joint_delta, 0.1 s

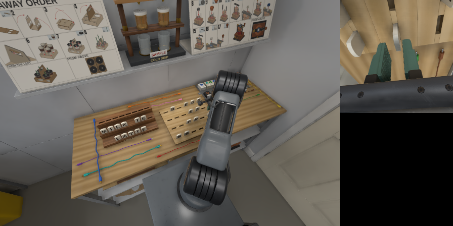R joints 42 55 83 0 42 -133, 451 -356 81, 0 0 -100, 100 2 0, 21. Torso joints 543. Base. Camera 10 137 804, 57 -24 -79, -38 -92 0

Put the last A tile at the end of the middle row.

R498516492500492502500 B500500500
